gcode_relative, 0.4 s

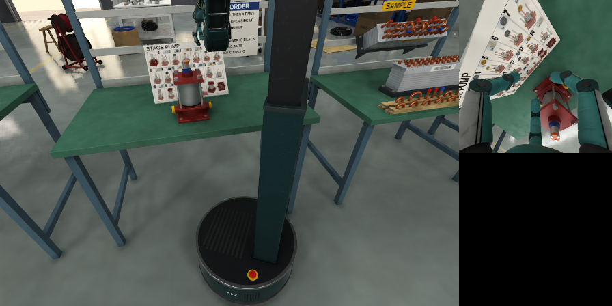R 335 -467 1078, 12 -13 -98, -64 75 -18, 60, tips 0 -39 152, 33 19 153, -33 19 152. Base. Camera -148 669 1328, 25 -75 -62, -96 -29 -3

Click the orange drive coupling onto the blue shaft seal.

G91 G1 X0.0 Y0.0 Z0.0 A0.0 B0.0 C0.0 S60.5
M100 (base) 118.0 -4.9 -4.9
